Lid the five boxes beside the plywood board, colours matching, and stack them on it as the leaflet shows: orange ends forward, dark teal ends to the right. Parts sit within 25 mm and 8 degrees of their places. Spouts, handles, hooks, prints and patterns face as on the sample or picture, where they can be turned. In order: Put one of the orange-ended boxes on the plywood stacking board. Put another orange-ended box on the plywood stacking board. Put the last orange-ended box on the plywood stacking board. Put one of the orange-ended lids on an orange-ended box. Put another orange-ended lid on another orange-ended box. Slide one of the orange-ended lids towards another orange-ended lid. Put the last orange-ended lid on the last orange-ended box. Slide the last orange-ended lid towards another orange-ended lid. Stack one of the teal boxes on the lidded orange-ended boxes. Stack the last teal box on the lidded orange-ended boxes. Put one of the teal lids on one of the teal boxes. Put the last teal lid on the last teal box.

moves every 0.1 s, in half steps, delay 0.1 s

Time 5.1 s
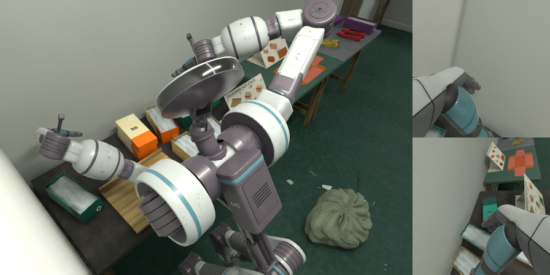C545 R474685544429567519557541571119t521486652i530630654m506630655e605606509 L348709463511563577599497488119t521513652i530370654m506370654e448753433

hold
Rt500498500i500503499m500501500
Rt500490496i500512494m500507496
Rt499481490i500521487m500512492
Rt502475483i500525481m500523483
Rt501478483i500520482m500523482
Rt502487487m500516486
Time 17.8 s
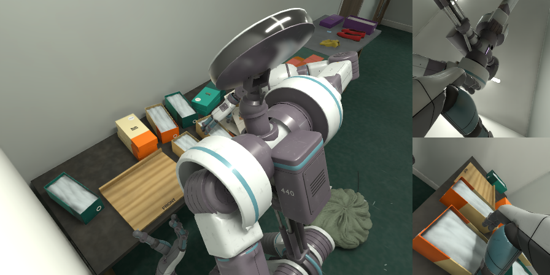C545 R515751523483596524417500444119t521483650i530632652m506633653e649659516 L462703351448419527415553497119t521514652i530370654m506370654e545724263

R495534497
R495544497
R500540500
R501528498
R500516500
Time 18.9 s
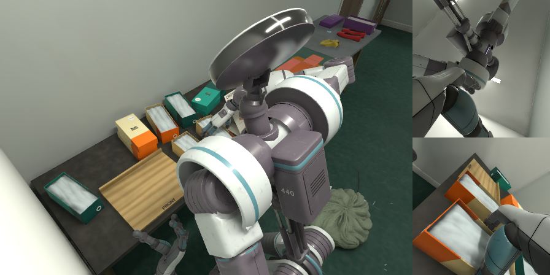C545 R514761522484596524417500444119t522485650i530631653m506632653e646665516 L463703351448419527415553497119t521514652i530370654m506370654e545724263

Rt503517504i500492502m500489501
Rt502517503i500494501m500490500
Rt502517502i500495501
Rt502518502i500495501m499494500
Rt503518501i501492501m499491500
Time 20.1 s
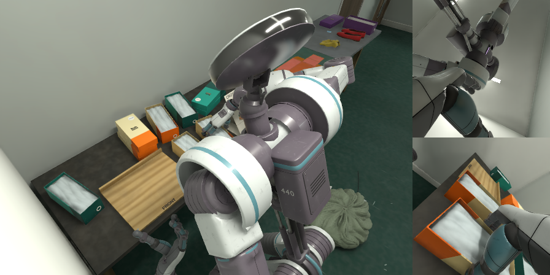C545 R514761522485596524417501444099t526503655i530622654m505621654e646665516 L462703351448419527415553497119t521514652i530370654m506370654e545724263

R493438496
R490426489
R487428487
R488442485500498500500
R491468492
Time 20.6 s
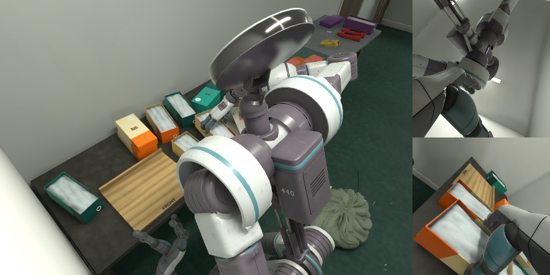C545 R512746520484596524417501444098t528503655i531622655m504620654e648659516 L462703351448419527415553497119t521514652i530370654m506370654e545724263

R497486498
hold
hold
R496474495
R489448488
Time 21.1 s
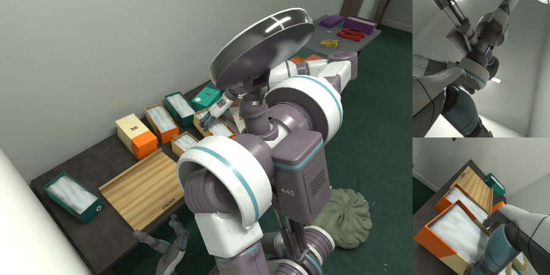C545 R511743520484596524417501444098t528503655i531622655m504620654e648659516 L462703351448419527415553497119t521514652i530370654m506370654e545724263

R470428469500498500500
R450426448500494500500
R431436431500492500500e442554527
R420450421500492500500e421568532
R413466414500492500500e403580535
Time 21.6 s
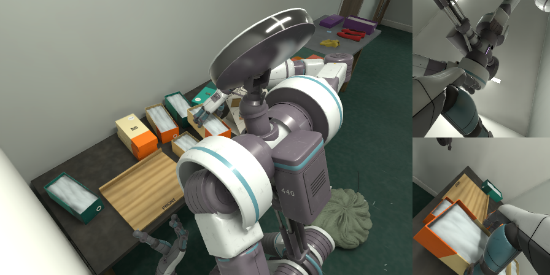C545 R500726508483596524420501440098t528503655i531622655m504620654e638668521 L463703351448419527415553497119t521514652i530370654m506370654e545724263

R411476410500492500500e391586531
R410486408498492499500e380586527
R410488408499490502500e374580518
R412496409499490502500e369574510
R411498410499492502500e366566503
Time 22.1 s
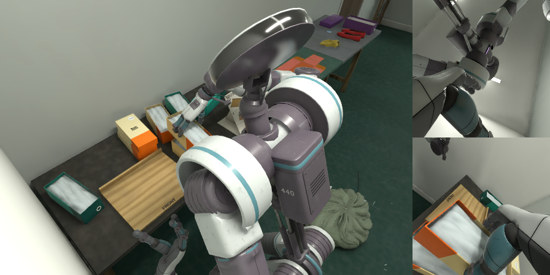C545 R476722485482596522425501434098t528503655i531622655m504620654e606689527 L462703351448419527415553497119t521514652i530370654m506370654e545724263

R410502410500492500500e362560496
R411506410500490500500e363554489
R412516409499490502500e370552479
R413522410499492502500e377548472
R417536415500492500500
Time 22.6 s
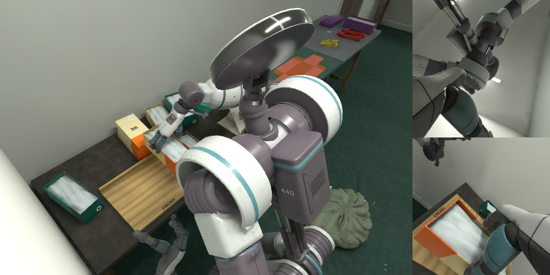C545 R453725461481596520430501429098t528503655i531622655m504620654e571703523 L462703351448419527415553497119t521514652i530370654m506370654e545724263

R423550421500492500500
R436568434499492502500
R452576449
R474574471
R492558487501498503500
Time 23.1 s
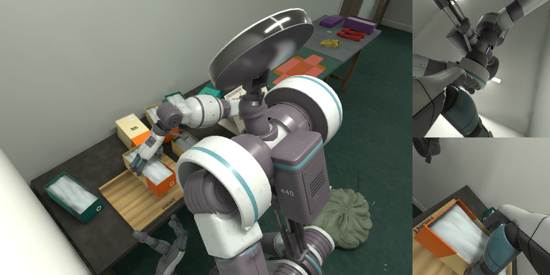C545 R436741444481596519434502425098t528503655i531622655m504620654e554715513 L462703351448419527415553497119t521514652i530370654m506370654e545724263

R500532500
hold
hold
hold
R503510499498500499500
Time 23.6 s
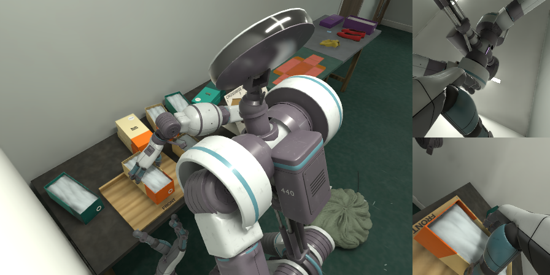C545 R435747443480596519434501425098t528503655i531622655m504620654e556717512 L462703351448419527415553497119t521514652i530370654m506370654e545724263

R504524498
R504532498
R503528499
R500520500500500500500
R500512500
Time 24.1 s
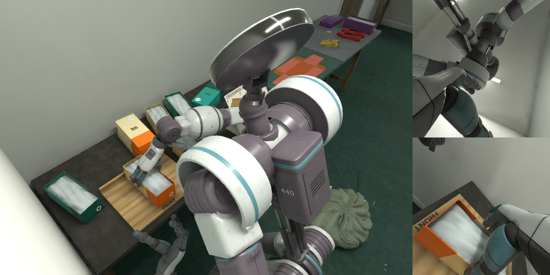C545 R436754443480596519434501425098t528503655i531622655m504620654e558719510 L462703351448419527415553497119t521514652i530370654m506370654e545724263

R500504500
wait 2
R502504501t499509501i500496501m501498500
Rt501500500i500499500m500499500
Rt500499500i500501500m500501500
R500500500
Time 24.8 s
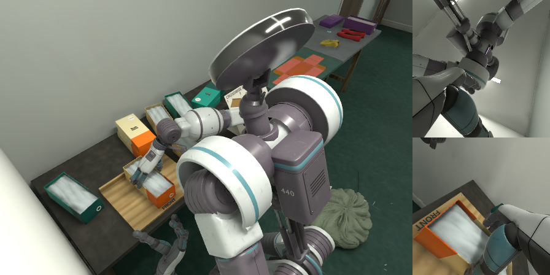C545 R436755443480596519434501425102t528501655i531624654m504622654e558719510 L463703351448419527415553497119t521514652i530370654m506370654e545724263

R500498500t500500501i500501500
R500492500t500499500m500501500
R505474503t500496500i500500501m500505500
R512454510t497488497i499508498m501510500
R536442533497502501500t496485496i499512496m501512499
R564442556495504504500t495488496i499509496m501507499
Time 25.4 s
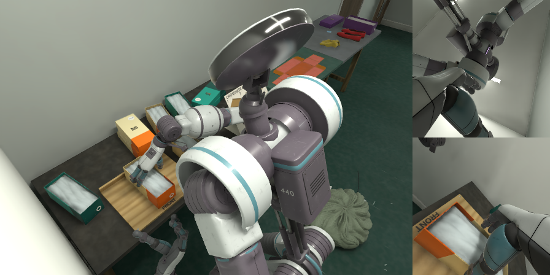C545 R437749445480596519434501425116t526493654i530629654m505629654e560716513 L462703351448419527415553497119t521514652i530370654m506370654e545724263

R587460576494504506500i500502499m501502499
R597484585494504506500i500498501e641452540
R601502587496504502500i500497501m500499500e645446530
R599512586500506500500t499499500e640444520
R597520585504506498500e631440512
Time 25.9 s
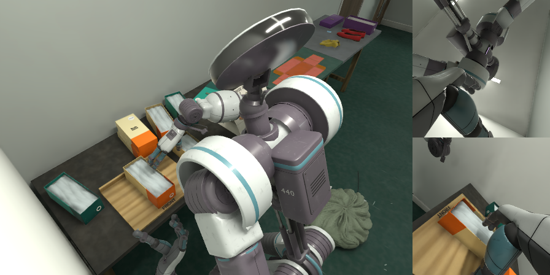C545 R460742465477596516432495427119t522484651i530633652m506633653e595704522 L463703351449419527415553497119t521514652i530370654m506370654e545723263

R596526584505506496500
R591528581505506496500
R582534573504506498500
R560536554504504498500
R539536535
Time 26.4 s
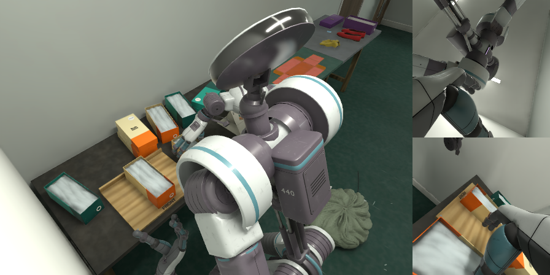C545 R484750485479596520428499431119t521483651i530632652m506633653e622689522 L463703351449419527415553497119t521514652i530370654m506370654e545723263

R516524515
R506510506
hold
hold
R500512500500502500500
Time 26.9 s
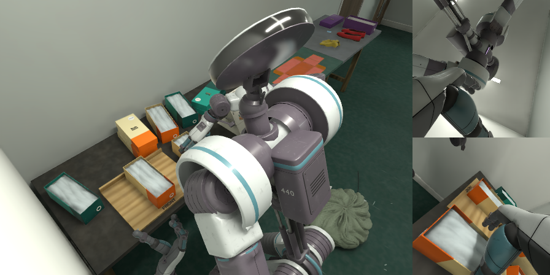C545 R487754489480596521427500431119t521483651i530632652m506633653e624688521 L462703351448419527415553497119t521514652i530370654m506370654e545724263

R502524501
R502530501
R502526501502500501500
R500520500
R500510500
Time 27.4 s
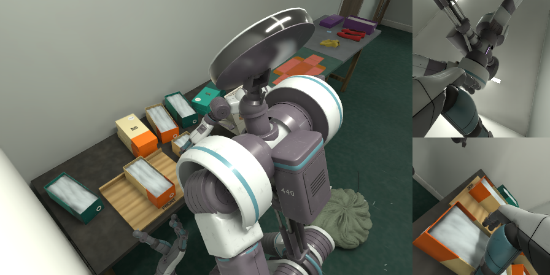C545 R487759489480596522427500432119t521483651i530632652m506633653e625690520 L462703351448419527415553497119t521514652i530370654m506370654e545724263

R500504500
hold
hold
hold
Rt502508502i500489503m500488502
Rt503520505
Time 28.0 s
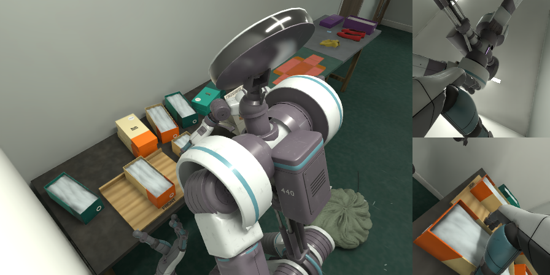C545 R487760489480595522427500432119t521483651i530632652m506633653e625690520 L463703351448419527415553497119t521514652i530370654m506370654e545724263

Rt503520504m500488501
Rt503518503i500493501m500492500
Rt502514501i500493501m500494500
Rt503521501i500492501m500491500
Rt503523501i500489502m500488500
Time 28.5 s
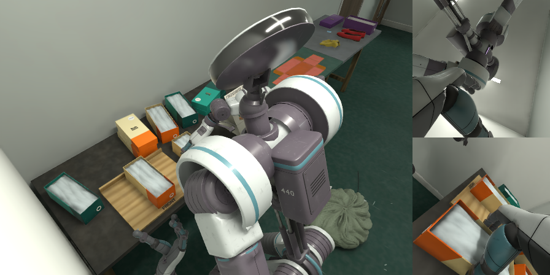C545 R487760489480595522427500432100t525501655i530622654m506621655e624690520 L463703351448419527415553497119t521514652i530370654m506370654e545724263

Rt503523501i500488502
Rt502523500
Rt501523500
Rt500523500
hold
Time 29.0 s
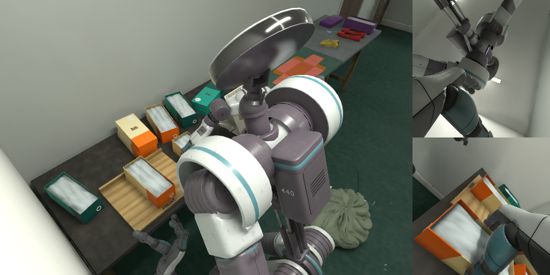C545 R487760489480595522427501432098t527503655i530621654m506620655e624691520 L462703351448419527415553497119t521514652i530370654m506370654e545724263

R500496500
R497476498
R492452495
R481440485
R474442478500498500500
R479462484
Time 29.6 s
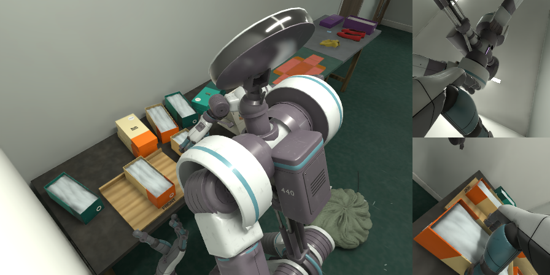C545 R484750486480595522427500431097t527503655i530621654m506620655e621690521 L463703351448419527415553497119t521514652i530370654m506370654e545724263

hold
R499496497
R501496498
R499494497
R489482491
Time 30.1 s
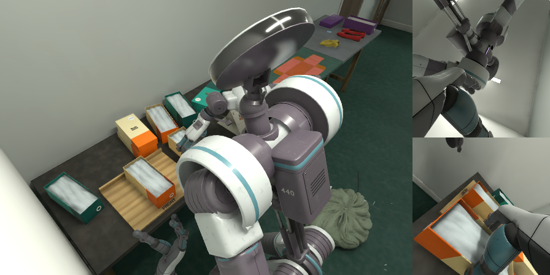C545 R483748485480595522427501431097t527503655i530621654m506620655e620690522 L463703351448419527415553497119t521514652i530370654m506370654e545724263

R474470481500498500500e467506510
R449474462500494500500e434528509
R426492445500492500500e407552504
R417514436500494500500e395566496
R422526440500494500500e404562490
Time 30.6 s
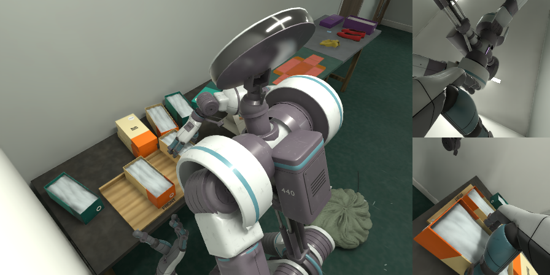C545 R469746475479596521430501428097t527503655i530621654m506620655e602700523 L462703351448419527415553497119t521514652i530370654m506370654e545724263

R446536455e433548485
R470536473
R490536489
R499528497499498502500
R502520501
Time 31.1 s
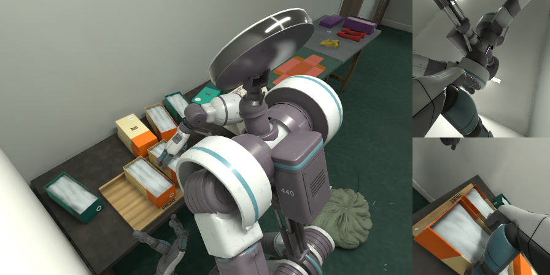C545 R461755468479596520432500427097t527503655i530621654m506620655e593708520 L463703351448419527415553497119t521514652i530370654m506370654e545724263

R502514501
hold
R501500498
hold
R500500500
R499504502t500517501i500491502m500497500
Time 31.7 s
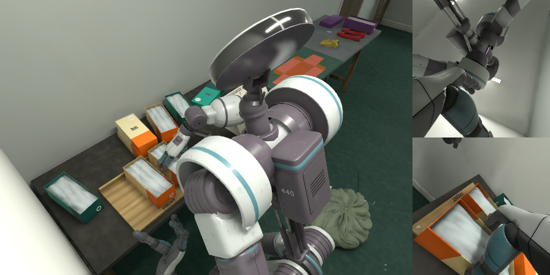C545 R461757468479596520432500426098t527503655i530621654m506620655e593709519 L463703351448419527415553497119t521514652i530370654m506370654e545724263

Rt500506501i500497501m500499500
R502504501t500499500i500500501m500500501
R502504501500500500500i500499500m500499500
R502502501t501500500i500499500m500499500
R502498501t501500500i500499500m500501500
R502492501t501498500i500502500m500503500
R499474502t499492499i500505500m500507500
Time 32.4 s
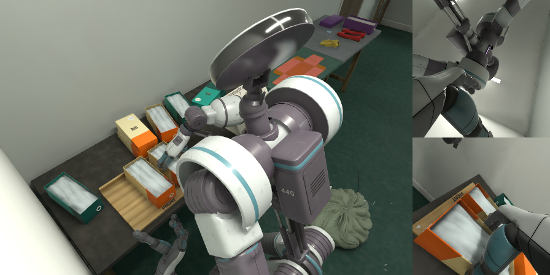C545 R461757468479596520432500426103t527500655i530624654m506622655e593709519 L462703351448419527415553497119t521514652i530370654m506370654e545724263

R497454505t497486497i500508498m500510499
R489438531500504500500t496487496i500507497m500509498
R480434563499508502500t496491497i500503498m500505498
R472442594498510503500
R468460611497512505500i500504498
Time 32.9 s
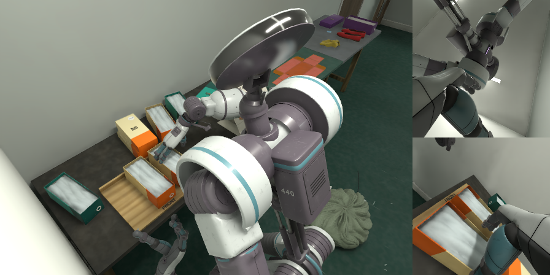C545 R458743477478595521430499429119t523485651i530628654m505633653e592702524 L462703351448419527415553497119t521514652i530370654m506370654e545724263

R467476620496512507500
R465486623496514507500
R465490623499514504500
R464494620502514504500e486482510
R464500620504514501500
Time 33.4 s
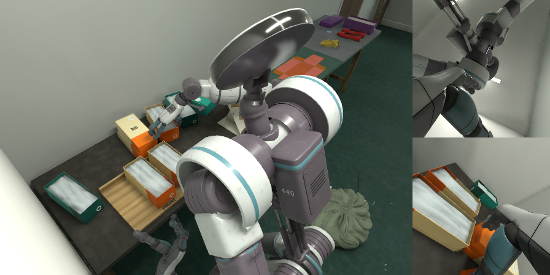C545 R449738508477595520422494437119t522484651i530628654m505633653e591697526 L463703351448419527415553497119t521514652i530370654m506370654e545724263

R463506622506516499500
R464516617508516495500
R465524616509516497500
R469544602508512498500
R474558583506510499500
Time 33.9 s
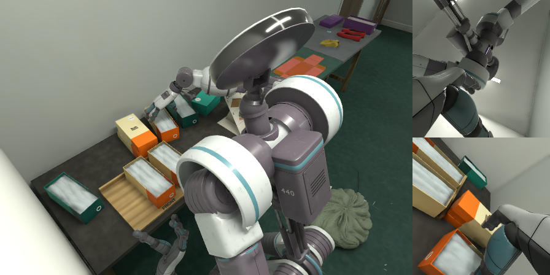C545 R440742539482594527415498448119t522484651i530628654m505633653e581696527 L462703351448419527415553497119t521514652i530370654m506370654e545724263

R485562552504508498500
R492554523
R498534506
hold
R499500497
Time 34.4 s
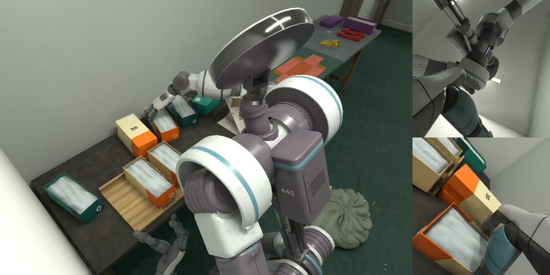C545 R437754549484594529413500452119t522484651i530627654m505633653e577700525 L462703351448419527415553497119t521514652i530370654m506370654e545724263

hold
hold
hold
hold
R500500500
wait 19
R501512498e503498502
R502524497
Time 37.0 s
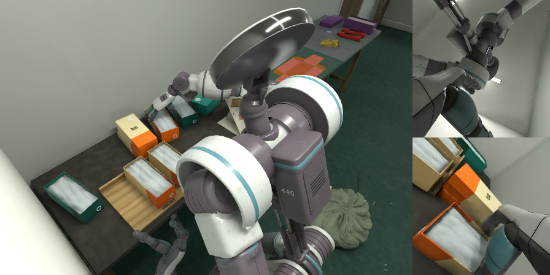C545 R437754549484594530413500452119t522484651i530627654m505633653e578700526 L463703351448419527415553497119t521514652i530370654m506370654e545724263

R501530498502500501500
R498526499
R498520499
R501512498i500506497
R502506501i501507497
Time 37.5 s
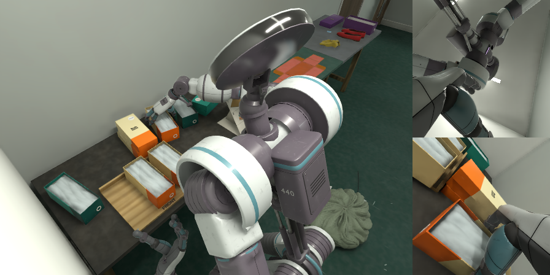C545 R437760548483594530413500452119t522484651i530628654m505633653e578702525 L462703351448419527415553497119t521514652i530370654m506370654e545724263

R502502501i501507496
Ri501507496
Ri501507495
Ri500504498
Rt502514503i501500500m500488502
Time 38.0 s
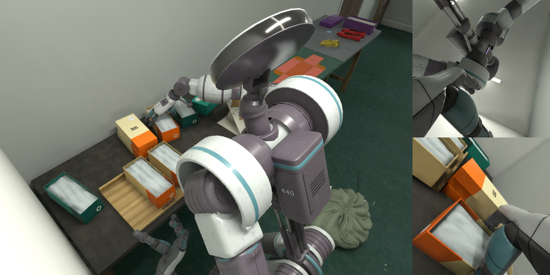C545 R437761548483594530413500452119t522484651i530634652m505633653e578702525 L462703351448419527415553497119t521514652i530370654m506370654e545724263

Rt503522504i500489503
Rt503522504i500489503m500488501
Rt503519502i500493502m500492500
Rt503519502i500493501m500493500
Rt503518502i499490502m500489500
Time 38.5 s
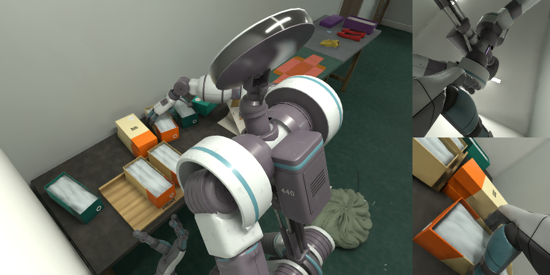C545 R437760548483594531413500451101t524503654i531626654m506622654e578702525 L463703351448419527415553497119t521514652i530370654m506370654e545724263

Rt503518501i499489502
Rt502520501
Ri500492502m501489500
hold
hold
R502484501
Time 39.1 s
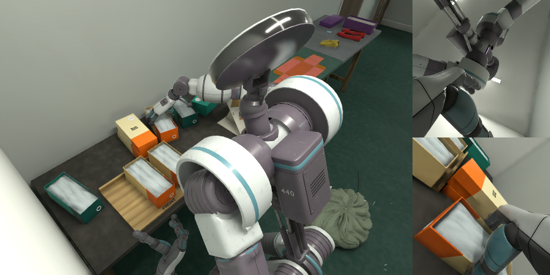C545 R437760548484594531413501451099t526504655i530624654m506622654e578702525 L463703351448419527415553497119t521514652i530370654m506370654e545724263

R502464501
R499438502
R498426499
R499430497
R501442498
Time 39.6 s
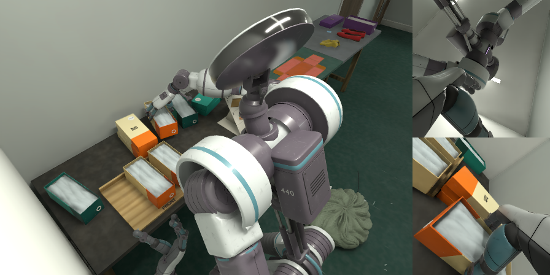C545 R437747548483594531413500451099t528504655i530624654m506621654e578697527 L462703351448419527415553497119t521514652i530370654m506370654e545724263

R500466500
hold
hold
hold
R501470496
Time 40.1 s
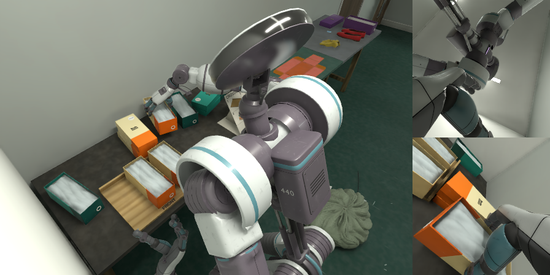C545 R437743548483594530413500452099t528504655i530624654m506621654e578696528 L462703351448419527415553497119t521514652i530370654m506370654e545724263

R499442487e501476510
R494416465499498502500e496468514
R488414437500494500500e490472512
R483422410500492500500e480482508
R479438390500492500500e473490504
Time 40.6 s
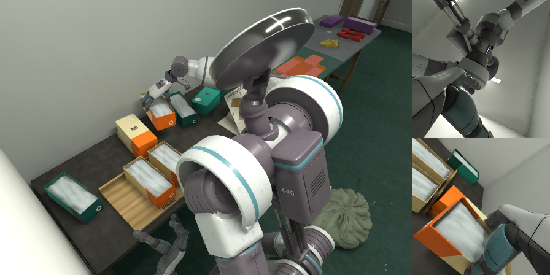C545 R435725537482594530414500449099t528504655i530624654m506621654e577690530 L463703351448419527415553497119t521514652i530370654m506370654e545724263

R476460376500492500500e468502498
R473474373500492500500e461508494
R475488371500492500500e454514489
R476496369500490500500e450518489
R476504369500490500500e446524484
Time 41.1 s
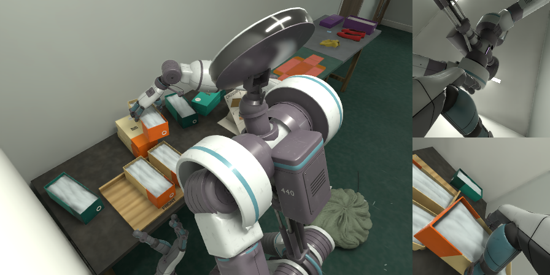C545 R428719504480593529418501443099t528504655i530624654m506621654e566692529 L462703351448419527415553497119t521514652i530370654m506370654e545724263

R475506371500490500500e441524481
R473506370500490500500
R476512369500490500500
R476514369500490500500
R476514369500492500500
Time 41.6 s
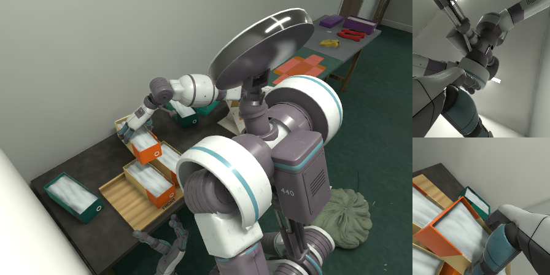C545 R422722470478593528423501436099t528504655i530624654m506621654e550699522 L462703351448419527415553497119t521514652i530370654m506370654e545724263

R475514371499492502500
R475516371500490500500
R475520374500490500500
R475528374500490500500e430526447
R478544380500492500500e439532443
